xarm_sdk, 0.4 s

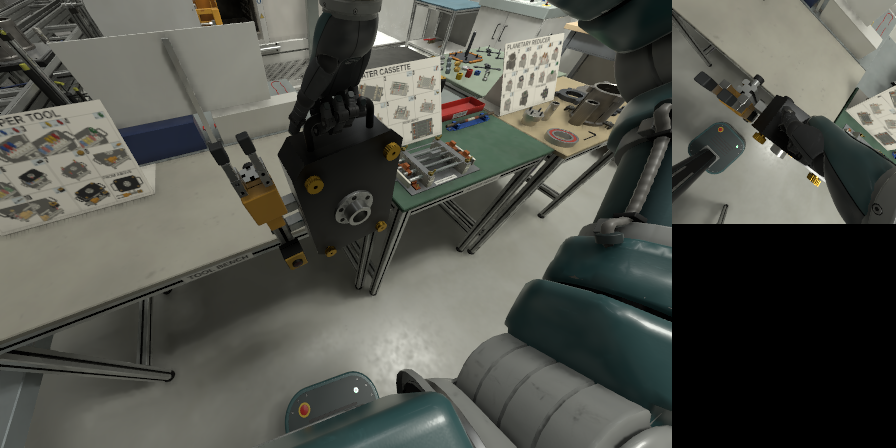R 385 -109 1241, -55 -8 -83, 81 21 -55, 0, tips 55 100 78, 23 53 66, 5 49 62, -13 47 60, -28 44 67. Base. Head -17 52. Camera 132 -24 1420, 58 -18 -79, -29 -96 0
arm.set_servo_cartesian([384.9, -108.6, 1241.0, -146.6, -2.8, 102.5])
arm.set_gripper_position(0)
arm.move_thumb(54.6, 99.9, 78.2)
arm.move_index(22.6, 52.9, 65.9)
arm.move_middle(4.8, 48.9, 62.1)
arm.move_ring(-12.7, 47.2, 59.8)
arm.move_little(-28.3, 43.9, 67.0)
base.move(0.0, 0.0, 0.0)
head.move(-16.9, 52.0)

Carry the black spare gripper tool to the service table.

arm.set_servo_cartesian([385.4, -108.7, 1254.6, -150.0, -1.8, 102.1])
arm.move_index(22.7, 52.7, 63.2)
arm.move_middle(4.8, 49.9, 59.1)
arm.move_ring(-12.7, 47.7, 56.1)
arm.move_little(-28.1, 42.8, 63.5)
base.move(-11.2, -84.0, -5.9)
